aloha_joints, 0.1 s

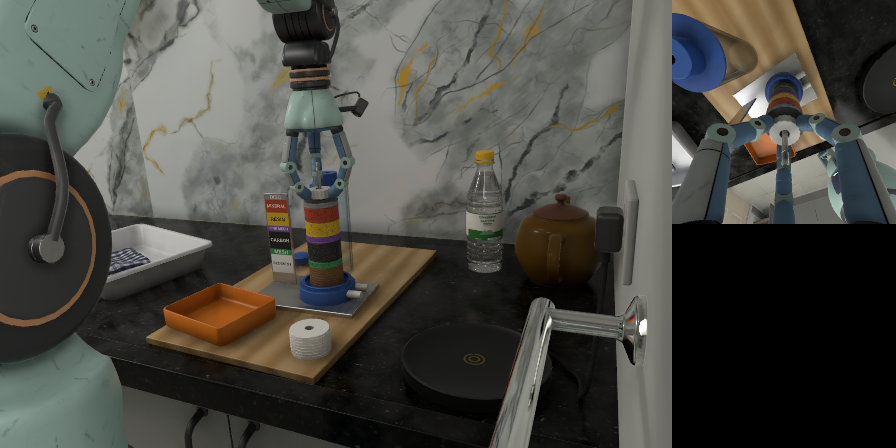R joints 11 26 86 1 61 156, 524 -99 198, -1 0 -100, -98 -22 1, 30, tips 0 -23 147, 21 13 147, -20 11 147. Torso joints 286. Base. Camera -265 -252 369, 95 16 -28, 14 -99 -7
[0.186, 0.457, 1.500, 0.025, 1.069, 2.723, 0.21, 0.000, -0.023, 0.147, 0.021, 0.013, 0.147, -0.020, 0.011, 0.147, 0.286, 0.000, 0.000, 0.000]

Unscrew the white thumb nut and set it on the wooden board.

[0.187, 0.455, 1.504, 0.022, 1.066, 2.392, 0.11, 0.000, -0.018, 0.146, 0.016, 0.009, 0.145, -0.016, 0.009, 0.145, 0.286, 0.000, 0.000, 0.000]
